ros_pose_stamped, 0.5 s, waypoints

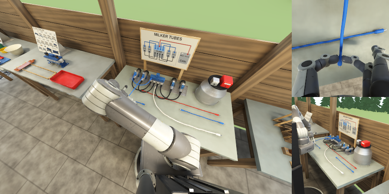R 503 372 49, 14 -17 -97, -55 -83 7, 6, tips 0 -16 157, 30 101 174, 0 13 159, -30 103 172. Base. Head 2 56. Camera 11 160 863, 56 2 -83, 3 -100 0
pose: {position: {x: 0.5035, y: 0.3724, z: 0.0492}, orientation: {x: 0.952, y: -0.284, z: 0.095, w: 0.064}}
gripper: {position: 0.0060}
thumb: {thumb_x: 0.0000, thumb_y: -0.0163, thumb_z: 0.1566}
index: {index_x: 0.0303, index_y: 0.1009, index_z: 0.1739}
middle: {middle_x: 0.0000, middle_y: 0.0130, middle_z: 0.1591}
ring: {ring_x: -0.0303, ring_y: 0.1028, ring_z: 0.1724}
base: {forward: 0.0000, left: 0.0000, turn_left: 0.000}
head: {pan: 0.035, tilt: 0.978}

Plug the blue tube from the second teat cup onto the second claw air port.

pose: {position: {x: 0.5112, y: 0.3455, z: 0.0712}, orientation: {x: 0.981, y: -0.171, z: 0.070, w: 0.060}}
gripper: {position: 0.0000}
thumb: {thumb_x: 0.0000, thumb_y: -0.0005, thumb_z: 0.1474}
index: {index_x: 0.0303, index_y: 0.0976, index_z: 0.1756}
middle: {middle_x: 0.0000, middle_y: -0.0137, middle_z: 0.1417}
ring: {ring_x: -0.0303, ring_y: 0.0942, ring_z: 0.1758}
head: {pan: 0.035, tilt: 0.976}
